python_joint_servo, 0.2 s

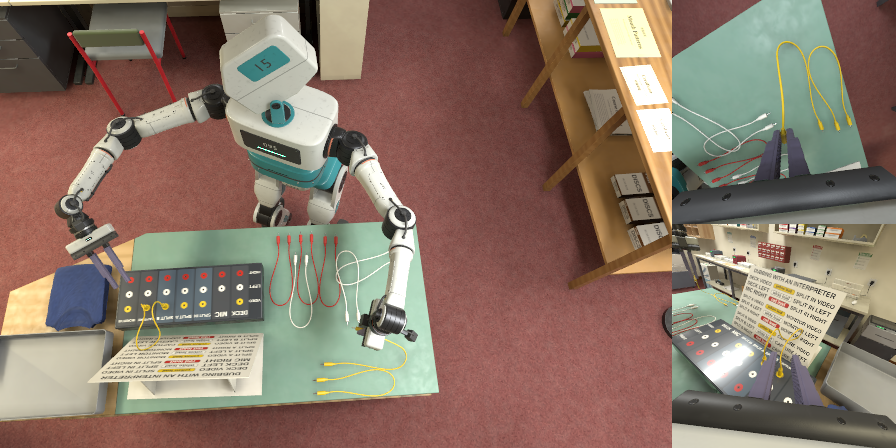R joints 88 49 -75 57 -51 61 -57, 693 -256 199, 50 72 -49, 82 -57 0, 26. L joints 103 49 -86 41 -82 105 92, 555 470 155, 3 -20 -98, 99 11 1, 11. Torso joints 355. Base. Camera 780 437 1507, -35 -11 -93, -36 93 2
right.servo_j([1.533, 0.848, -1.315, 0.998, -0.882, 1.057, -0.992])
right.gripper.move(0.026)
left.servo_j([1.801, 0.850, -1.508, 0.713, -1.438, 1.834, 1.597])
left.gripper.move(0.011)
torso.move(0.355)
base.move(0.000, 0.000, 0.000)

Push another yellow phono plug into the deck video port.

left.servo_j([1.872, 0.821, -1.543, 0.719, -1.512, 1.895, 1.481])
left.gripper.move(0.000)
